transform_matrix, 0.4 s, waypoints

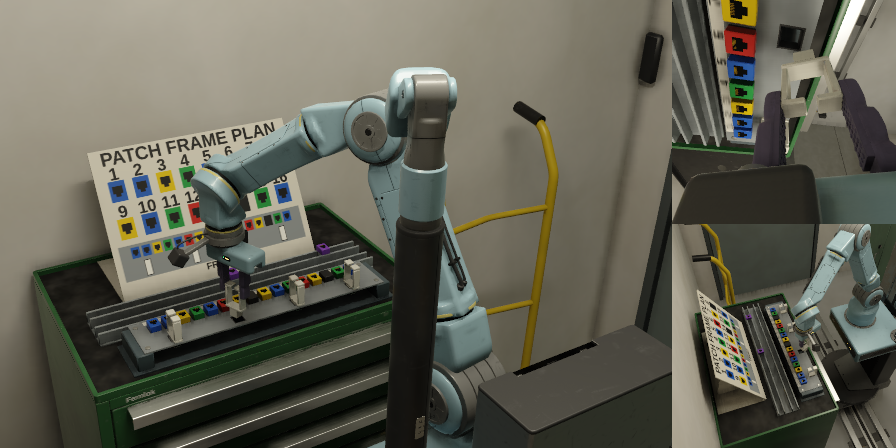R 472 200 117, 0 0 -100, -93 -38 0, 37. Base. Camera -706 669 886, 77 -45 -46, -50 -87 1
matrix: 0.375 -0.927 0.000 0.472 -0.927 -0.375 0.002 0.200 -0.002 0.000 -1.000 0.117; gripper: 0.037
base: 0.000 0.000 0.000

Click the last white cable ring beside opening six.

matrix: 0.000 -1.000 0.000 0.487 -1.000 0.000 0.002 0.181 -0.002 0.000 -1.000 0.105; gripper: 0.000
